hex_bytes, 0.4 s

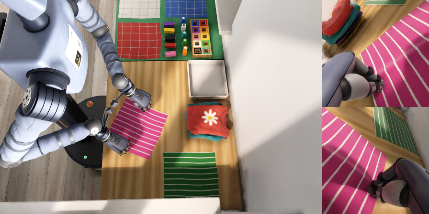R -168 1210 286, 3 100 -2, 91 -4 -41, 0, tips 13 53 122, 21 52 126, 3 49 125, -12 47 121, -27 49 109. L -81 1210 475, 2 100 -1, -91 3 41, 0, tips 15 -47 124, 22 -52 126, 6 -46 125, -12 -47 121, -28 -49 109. Base. Camera 1985, 1 93 37, 100 -1 0

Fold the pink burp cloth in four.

7FB82D781834802801AB67D054E8C98189D386D7EC96C8407F89448047F99478038047E17827E58097FFA8E7D6AC08C38166208687F66558517FF6BA80B7F86D6808800800800
